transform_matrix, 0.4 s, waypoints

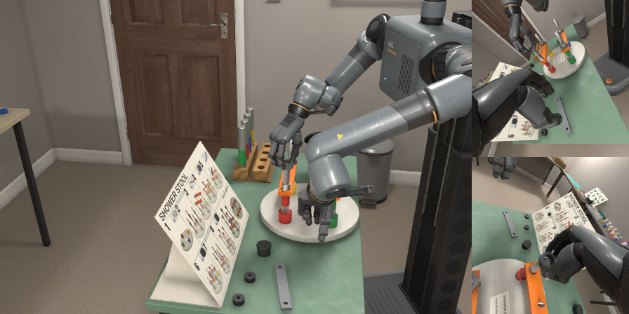R 482 77 240, 0 0 -100, 86 51 -1, 30, tips 16 23 123, 26 70 125, 6 69 124, -14 43 56. L 486 400 231, 0 0 -100, 0 100 0, 49, tips 17 -14 123, 27 -79 125, 6 -79 125, -13 -40 67. Base. Camera 800 1314 916, -12 -88 -46, -99 15 -3
right matrix: -0.509 0.861 -0.005 0.482 0.861 0.509 -0.004 0.077 -0.001 -0.006 -1.000 0.240; gripper: 0.030; thumb: 0.016 0.023 0.123; index: 0.026 0.070 0.125; middle: 0.006 0.069 0.124; ring: -0.014 0.043 0.056
left matrix: -1.000 0.002 0.004 0.486 0.002 1.000 0.003 0.400 -0.004 0.003 -1.000 0.231; gripper: 0.049; thumb: 0.017 -0.014 0.123; index: 0.027 -0.079 0.125; middle: 0.006 -0.079 0.125; ring: -0.013 -0.040 0.067
base: 0.000 0.000 0.000

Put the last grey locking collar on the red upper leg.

right matrix: -0.509 0.861 0.005 0.481 0.861 0.509 -0.002 0.077 -0.004 0.003 -1.000 0.196; gripper: 0.015; thumb: 0.019 0.047 0.116; index: 0.025 0.057 0.121; middle: 0.006 0.058 0.120; ring: -0.013 0.042 0.057
left matrix: -1.000 0.013 -0.003 0.486 0.013 1.000 0.002 0.400 0.003 0.002 -1.000 0.232; index: 0.027 -0.080 0.125
